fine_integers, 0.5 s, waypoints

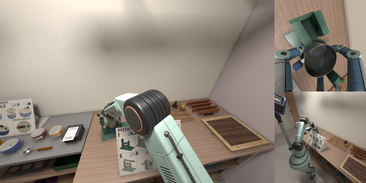R 595 316 125, 47 10 -88, 63 -74 25, 74, tips 0 -48 147, 36 21 146, -40 24 147. Base. Camera 57 195 731, 84 -14 -53, -17 -99 0
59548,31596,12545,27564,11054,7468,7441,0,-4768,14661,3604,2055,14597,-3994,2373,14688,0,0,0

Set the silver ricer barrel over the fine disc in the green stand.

59685,31609,12099,27786,11129,6833,5991,0,-3369,14485,2126,1175,14208,-2366,1230,14290,1,4,-1
